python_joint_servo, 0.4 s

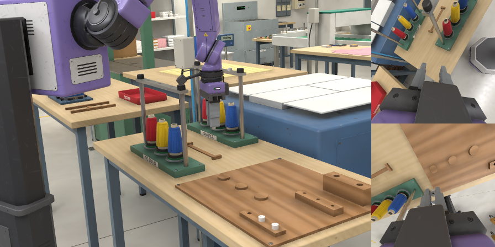R joints 147 22 -8 129 -37 -23 67, 372 -322 179, 0 1 -100, -63 -78 0, 14. L joints 102 83 67 116 -56 -53 -66, 493 261 262, 32 -55 -78, -91 7 -42, 36. Torso joints 839. Base. Camera -784 -1088 534, 77 58 -25, 59 -81 -6
right.servo_j([2.564, 0.378, -0.134, 2.243, -0.644, -0.399, 1.171])
right.gripper.move(0.014)
left.servo_j([1.774, 1.441, 1.173, 2.019, -0.981, -0.927, -1.143])
left.gripper.move(0.036)
torso.move(0.839)
base.move(0.000, 0.000, 0.000)

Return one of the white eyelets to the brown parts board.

right.servo_j([2.270, 0.332, -0.360, 2.302, -0.833, 0.119, 1.050])
right.gripper.move(0.000)
left.servo_j([1.627, 1.366, 1.143, 1.975, -0.810, -0.551, -1.302])
